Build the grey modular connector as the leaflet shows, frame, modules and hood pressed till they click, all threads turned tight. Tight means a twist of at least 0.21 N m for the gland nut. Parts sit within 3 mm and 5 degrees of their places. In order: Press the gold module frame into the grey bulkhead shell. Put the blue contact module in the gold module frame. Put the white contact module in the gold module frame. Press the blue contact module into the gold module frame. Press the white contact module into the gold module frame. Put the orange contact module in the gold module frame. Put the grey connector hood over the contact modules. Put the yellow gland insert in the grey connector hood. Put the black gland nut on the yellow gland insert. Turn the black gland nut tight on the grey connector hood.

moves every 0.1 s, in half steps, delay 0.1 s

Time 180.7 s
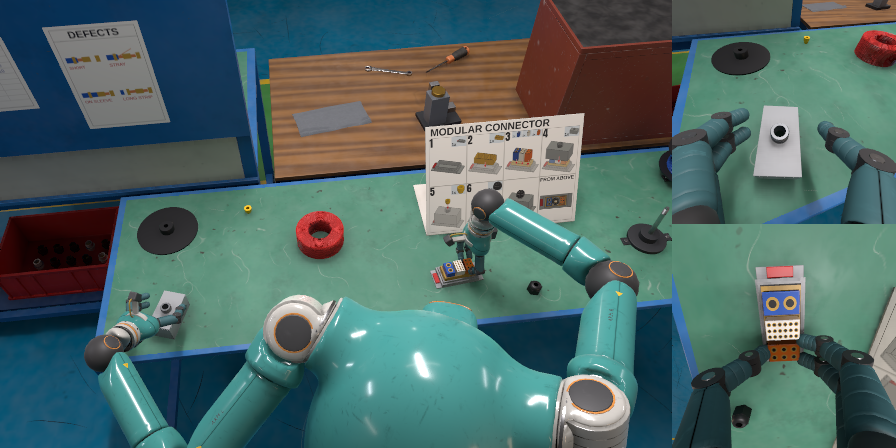C551 R584791456499600502478498598027t500478644i512521645m488522645e633727399 L396782421518558580598500478075t500547646i512454647m488454647e436754319

R500492500
R500492500
R500492500
hold
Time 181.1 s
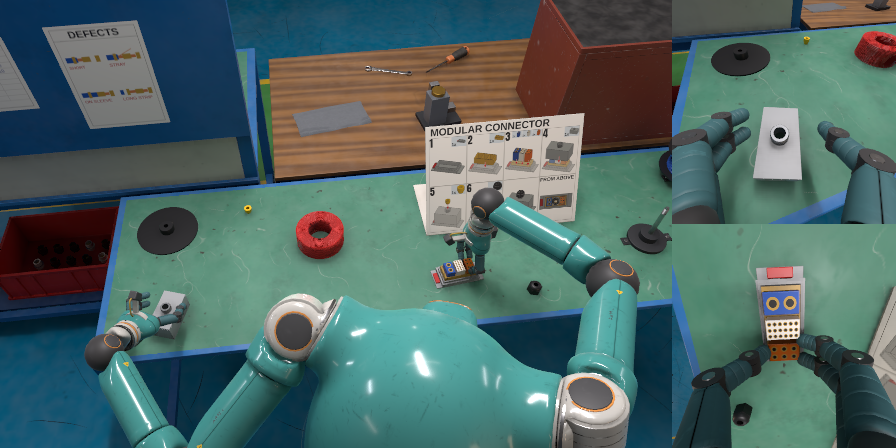C551 R584791456499600502478498598027t500478644i512522646m488522646e634726399 L396781421518557580598500478075t500547646i512454647m488454647e436754319

Rt500536481
hold
R500498500
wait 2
R500502500t500535482i500472488m500472489
R500506500t500527488i500478492m500479492
